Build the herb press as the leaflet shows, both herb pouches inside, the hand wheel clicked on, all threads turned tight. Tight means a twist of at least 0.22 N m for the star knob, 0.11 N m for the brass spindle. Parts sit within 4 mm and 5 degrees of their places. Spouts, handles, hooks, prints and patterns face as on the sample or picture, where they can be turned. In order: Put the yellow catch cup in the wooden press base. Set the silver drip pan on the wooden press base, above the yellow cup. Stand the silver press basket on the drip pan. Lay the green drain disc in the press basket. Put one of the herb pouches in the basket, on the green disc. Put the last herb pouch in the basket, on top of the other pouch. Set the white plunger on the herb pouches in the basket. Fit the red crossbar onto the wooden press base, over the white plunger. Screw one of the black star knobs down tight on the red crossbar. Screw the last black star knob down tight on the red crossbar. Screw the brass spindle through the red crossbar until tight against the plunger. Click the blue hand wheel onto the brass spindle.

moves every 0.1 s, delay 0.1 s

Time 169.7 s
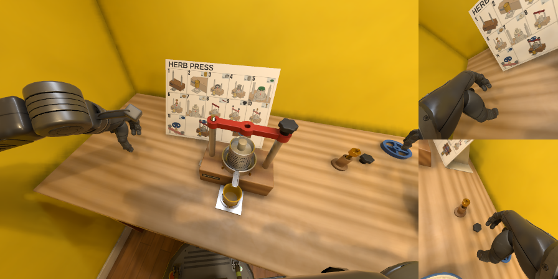C549 R654586308500600500458500591063t515508624i524585625m506586625r490540566l478539560e632568223 L438585320500600500508500400051t515487625i524420626m507420625r490460566l478460560e369544263 E495545

B506499526
B502500511
hold
hold
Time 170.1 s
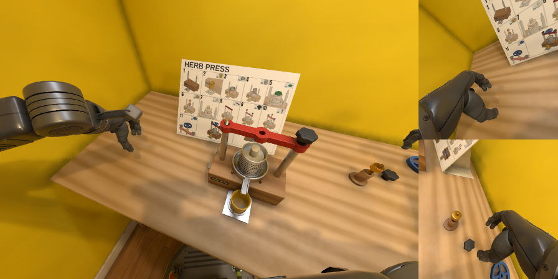C549 R654586308500600500458500591063t515508624i524585625m506586625r490540566l478539560e632568227 L438585320500600500508500400051t515487625i524420626m507420625r490460566l478460560e369544260 E495545

hold
hold
R499500501
R499505500
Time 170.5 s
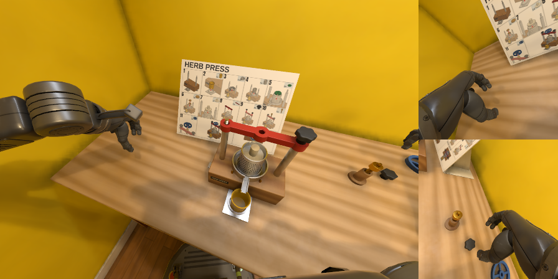C549 R654586308500600500458500591063t515508624i524585625m506586625r490540566l478539560e632568227 L438585320499600500508500400051t515487625i524420626m507420625r490460566l478460560e369544261 E495545

R500512499
R501526498
R501537499
R501536499e496513493
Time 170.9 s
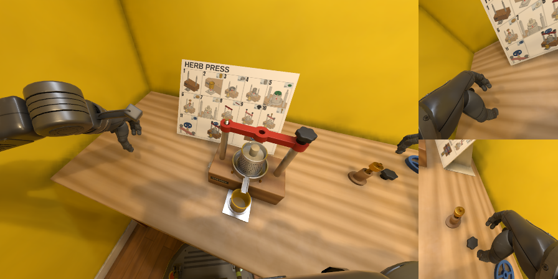C549 R655594307500600500458500591063t515508624i524585625m506586625r490540566l478539560e632570226 L438585320500600500508500400051t515487625i524420626m507420625r490460566l478460560e369544261 E495545

R500526500500499499500
R499513500
hold
hold
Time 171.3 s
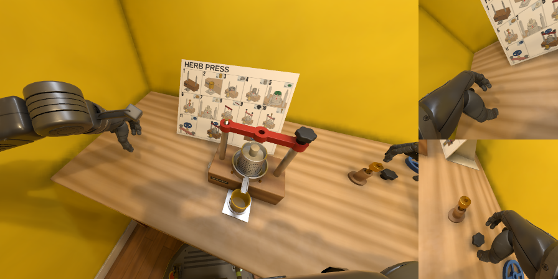C549 R655604307500600500458500591063t515508624i524585625m506586625r490540566l478539560e630574223 L438585320499600500508500400051t515487625i524420626m507420625r490460566l478460560e369544261 E495545

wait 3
R498499501
hold
R498499501
hold
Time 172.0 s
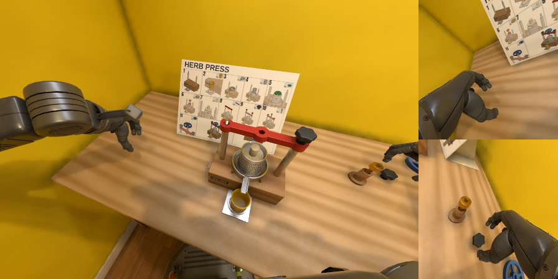C549 R655604307500600500458500591063t515508624i524585625m506586625r490540566l478539560e630574223 L438585320499600500508500400051t515487625i524420626m507420625r490460566l478460560e369544261 E495545

hold
R499506500500503500500t500507500i500495500m500495500
R500514499500505500500
R500519499i500495500m500495500
R499516500t500504500i500495500m500495500
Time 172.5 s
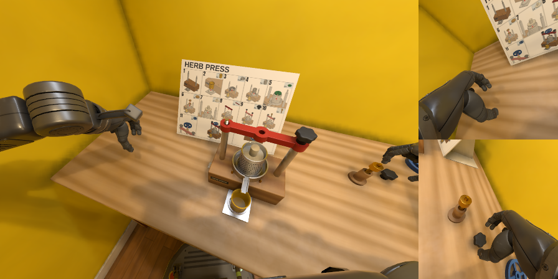C549 R655607307500600500461500592054t515513624i524582625m506582626r490540566l478539560e630575222 L438585320500600500508500400051t515487625i524420626m507420625r490460566l478460560e369544261 E495545

R499514500t500504500i500495500m500495500
R499510500i500495500m500495500
R499506500t499504500i500495500m500495500
Ri500495500m500495500
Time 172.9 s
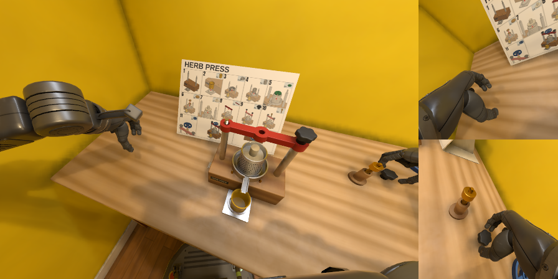C549 R655613307500600500462500592044t516517624i524576625m506576626r490540566l478539560e629576221 L438585320499600500508500400051t515487625i524420626m507420625r490460566l478460560e369544261 E495545

Rt500504500i500495500m500495500
Rt500504500i500495500m500495500
Rt500504500i500495500m500494500
Rt500499500i500495500m500494500
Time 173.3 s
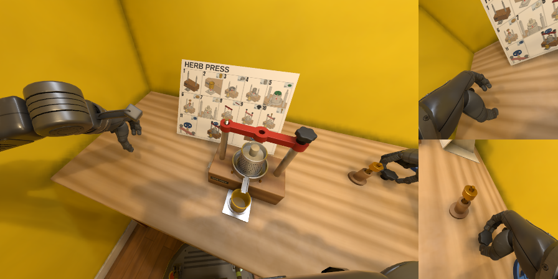C549 R655614307500600500462500592034t515521624i524570625m506570626r490540566l478539560e629577221 L438585320499600500508500400051t515487625i524420626m507420625r490460566l478460560e369544261 E495545

Rt500504500i500499500m500498499
Rt501513498i499497499m500496498r500501498l501500498
Rt502521495i499494498m500494497r500500497
Rt502521494i499492497m500491496l501500497
